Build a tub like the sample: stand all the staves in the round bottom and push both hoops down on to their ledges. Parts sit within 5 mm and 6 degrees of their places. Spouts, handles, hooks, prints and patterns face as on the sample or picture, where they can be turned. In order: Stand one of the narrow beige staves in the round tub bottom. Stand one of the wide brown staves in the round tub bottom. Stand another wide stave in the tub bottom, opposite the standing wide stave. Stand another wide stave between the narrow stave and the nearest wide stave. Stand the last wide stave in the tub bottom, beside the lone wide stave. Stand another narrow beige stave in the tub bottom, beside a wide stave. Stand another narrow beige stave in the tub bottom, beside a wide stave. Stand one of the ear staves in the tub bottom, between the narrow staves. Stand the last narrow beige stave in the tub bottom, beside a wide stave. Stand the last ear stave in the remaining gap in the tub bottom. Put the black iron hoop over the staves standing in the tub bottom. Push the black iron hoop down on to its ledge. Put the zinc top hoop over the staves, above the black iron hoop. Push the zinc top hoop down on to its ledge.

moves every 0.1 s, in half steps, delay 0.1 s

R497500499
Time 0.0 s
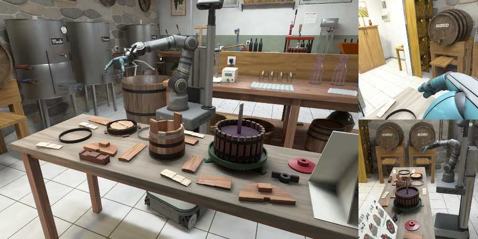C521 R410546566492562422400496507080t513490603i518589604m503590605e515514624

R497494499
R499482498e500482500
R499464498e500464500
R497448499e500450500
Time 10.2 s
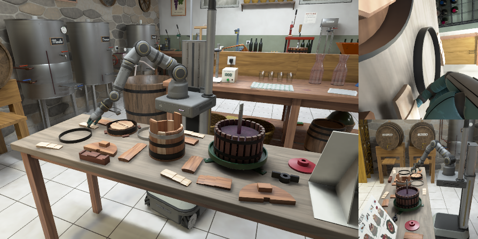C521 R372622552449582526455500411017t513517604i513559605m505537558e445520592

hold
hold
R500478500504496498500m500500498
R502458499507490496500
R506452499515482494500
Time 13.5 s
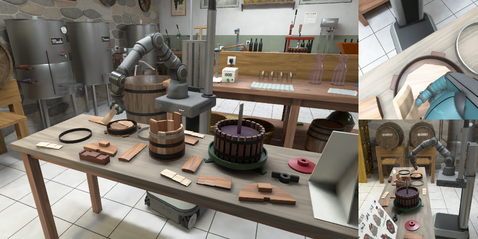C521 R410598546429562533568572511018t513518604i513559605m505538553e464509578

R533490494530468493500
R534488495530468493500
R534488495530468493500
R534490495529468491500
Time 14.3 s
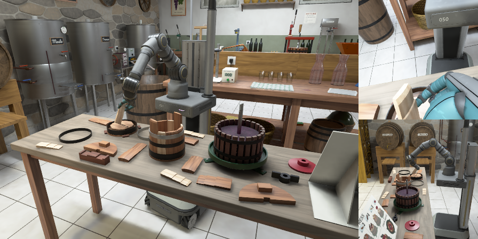C521 R422594543423559524559551563018t514518604i513559605m505538553e469510572

R536490494530468493500t500516496
R536490494529470491500
R537490493529470491500
R537490493529468491500
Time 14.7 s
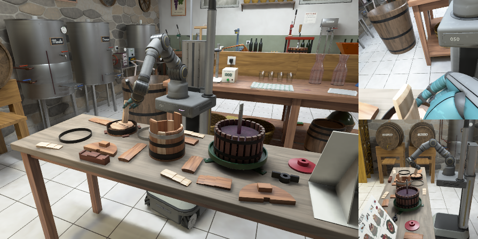C521 R429592542421558520545534582018t514518604i513560605m505538553e473510569

R536492494530468493500
R532492496530468493500
R528494496530470493500
R519498497527472492500
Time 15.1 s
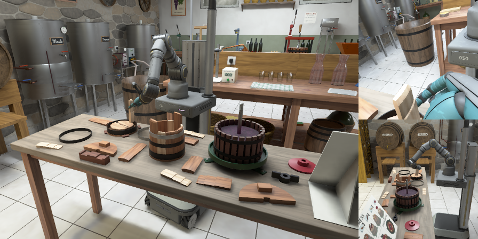C521 R436590541421559514528514595018t513518604i513560605m505538553e476511567

R506504499523476492500
R500504500515484494500
hold
hold
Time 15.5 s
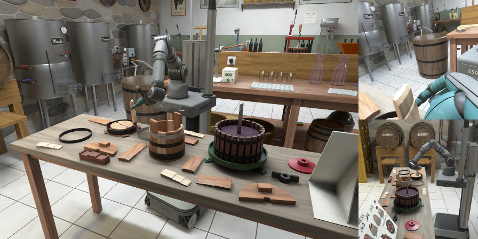C521 R438591540421560512515500599018t513518604i513560605m505538553e478512566

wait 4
R496498502
hold
hold
hold
R500510500499500503500
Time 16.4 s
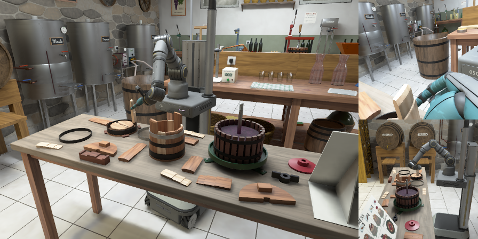C521 R438591541421561511514500599018t513518604i513560605m505538553e478512566

R501518497498500505500
R501522497498500505500
R499520498
R498518501
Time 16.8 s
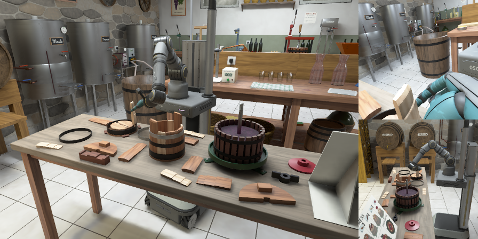C521 R438594540420558511514501599018t513518604i513560605m505538553e478513564

R498518501
R500520500
R500524500
R500522500
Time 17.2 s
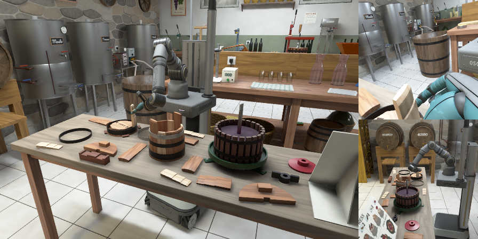C521 R438597540419558511514501599018t513518604i513560605m505538553e477515562

R500520500
R500518500
R498516501
R498512501
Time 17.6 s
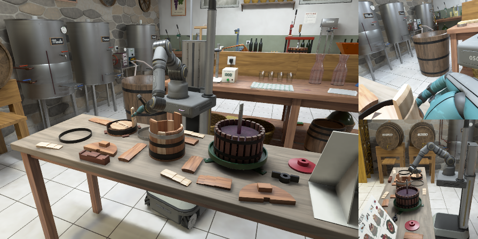C521 R438602540419558511515501599018t513518604i513560605m505538553e477518561

hold
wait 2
Rt500508499i500491498
Rt499500500i500499500
R500500500t500499500i500501500
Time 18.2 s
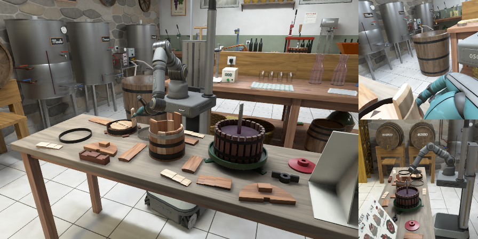C521 R438603540419558511514501599018t514518604i513560605m505538553e476519560

Rt500499500i500502500
Rt500498500i500502500
Rt500497500i500502500
Rt499492500i500508500m500499504
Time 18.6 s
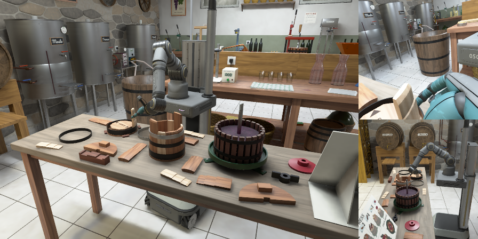C521 R438603540420558511514501599021t514516604i513562606m505538553e476519560

Rt499487500i500513500m500500505
Rt500487500i500514500m500500506
Rt500491500m500500505
Rm500500504
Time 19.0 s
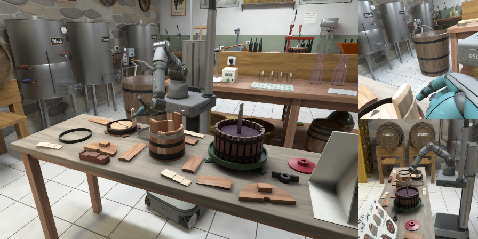C521 R438603540420558511514501599040t513503605i513576606m505537558e476519560

Rm500499503
hold
R503498501
R517490498m500500501
R542480493497502499500
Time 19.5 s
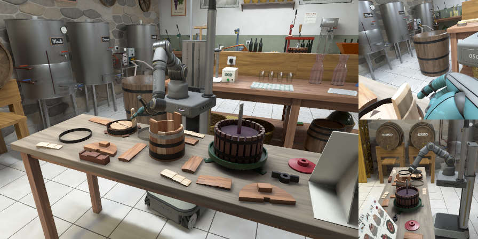C521 R439603540420558511514501599044t513500605i513578606m505536562e476519560

R559476491491508496500
R565480490481516490500
R566486487472522486500
R566492483468526483500
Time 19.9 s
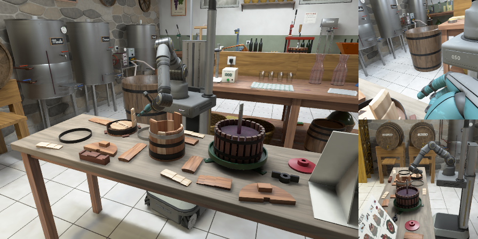C521 R450599538423562511521509597044t513500605i513578606m505536562e479515562

R566494478468528483500
R565498474468528483500
R561498474469526485500
R558500473469526485500
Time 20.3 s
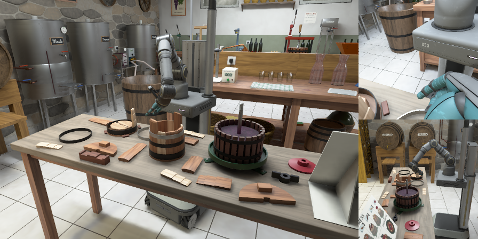C521 R463598534431572510539525589044t513500605i513578606m505536562e480511565

R555498471467528486500
R551500468467528486500
R548500467467528486500
R546502468467526486500
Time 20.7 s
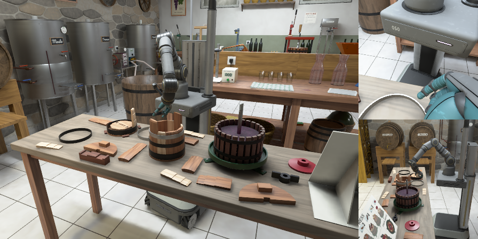C521 R473599528440579505556538574044t513500605i513578606m505536562e481509568

R544502467467528486500
R543502466467528486500
R541502466468528488500
R540502465468528488500
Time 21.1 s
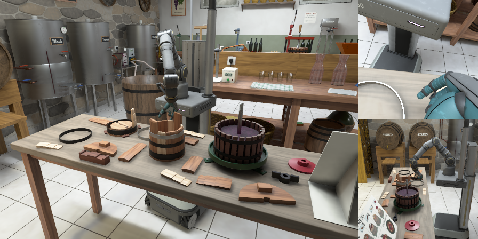C521 R482599521447585498572546553044t513500605i513578606m505536562e481506570

R532500471475522491500
R517500484485512494500
hold
hold
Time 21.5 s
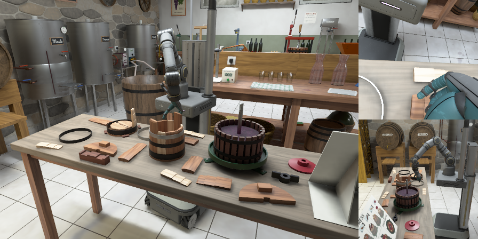C521 R488600517451587493579548537044t513500605i513578606m505536562e482504573

hold
B499502501
B496508503
B491517506
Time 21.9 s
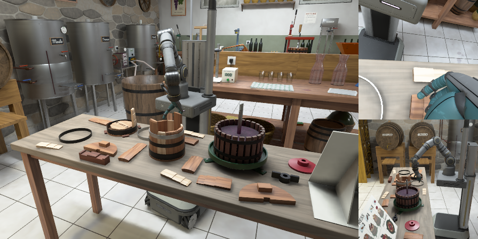C521 R488600517451587492579548537044t513500605i513578606m505536562e482504573

B486527510
B482535513
B478542515
B475548517
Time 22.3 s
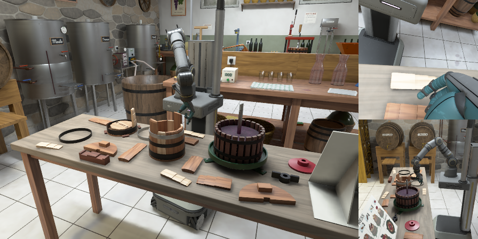C521 R506600514451587491578548540044t513500605i513578606m505536562e495504570

B472553520
B470557522
B468560522
B467561522
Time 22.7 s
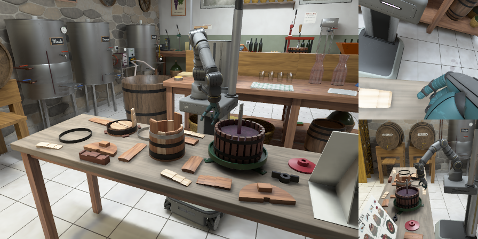C521 R538600511452587488576548545044t513500605i513578606m505536562e523504567

B468561522
B469559522
B471556521
B473551519
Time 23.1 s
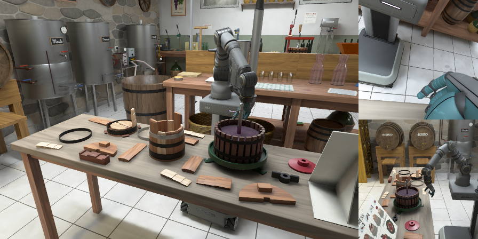C521 R575600510453587485572548549044t513500605i513578606m505536562e556504564

B476545517
B480538514
B484531511
B488522508
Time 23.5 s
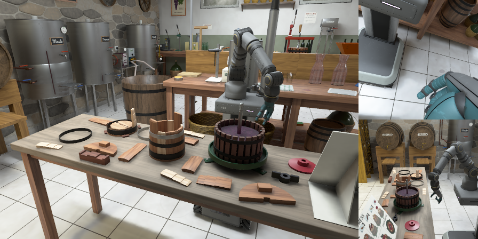C521 R601600511454587483570548553044t513500605i513578606m505536562e581504564

B493513505
hold
hold
hold
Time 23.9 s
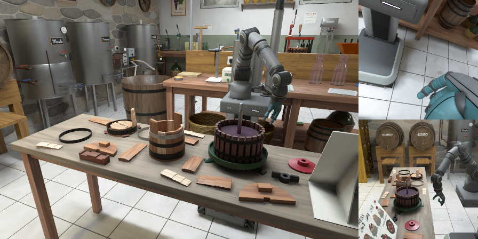C521 R607600511454587482569548554044t513500605i513578606m505536562e589504565

hold
R517500489490510494500
R533502477480522488500
R543502470473528483500
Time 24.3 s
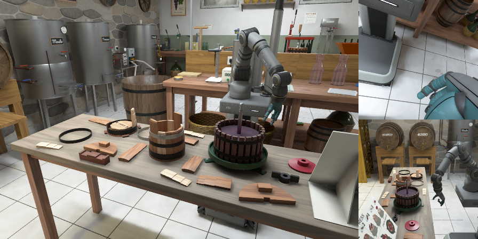C521 R609600510455587481572548549044t513500605i513578606m505536562e589504565

R546504468472528481500
R545504466472528481500
R545504465473530483500
R544504463473530483500
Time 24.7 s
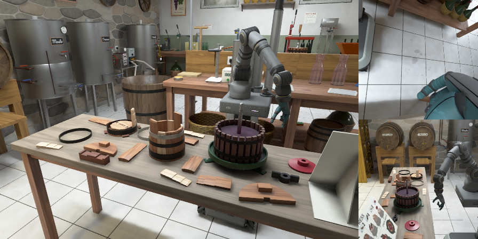C521 R618601504461588473585546526044t513500605i513578606m505536562e590503566

R545504462471530484500
R544504460471530484500
R543504458471530484500
R544504456473530483500
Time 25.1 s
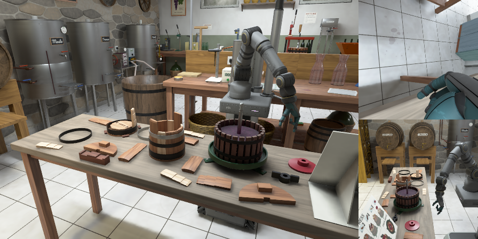C521 R626602497463586466591541503044t513500605i513578606m505536562e593503566

R545506453474530485500
R545508448474530485500
R546508446472530486500
R544508442472530486500
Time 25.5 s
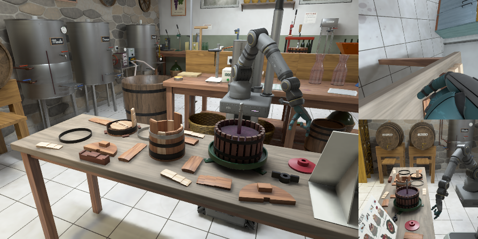C521 R635603488464584459593530479044t513500605i513578606m505536562e600504564

R543508440472532486500
R542510439474532485500
R539510438474530485500
R531512444475528486500
